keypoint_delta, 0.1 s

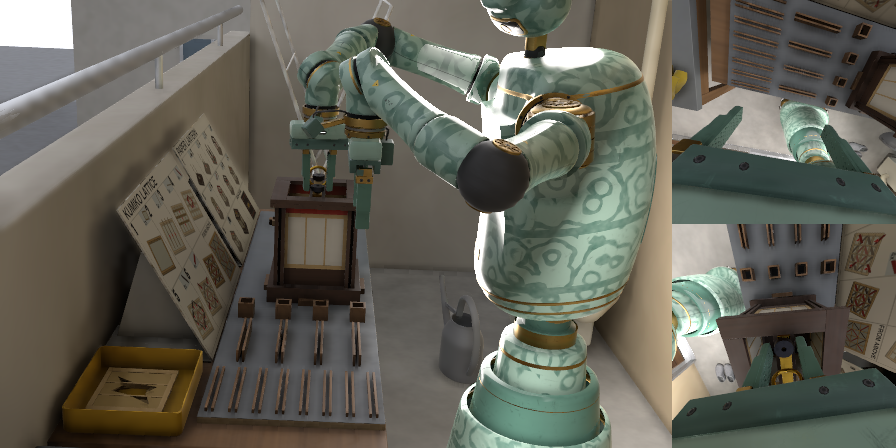R -17 408 1522, 0 100 0, -99 0 -14, 34. L 56 371 1237, 0 100 0, -1 0 100, 110. Base. Camera 1415, 1 31 95, 100 -4 0

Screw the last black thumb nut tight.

R500500500491500524510501477 L500500500
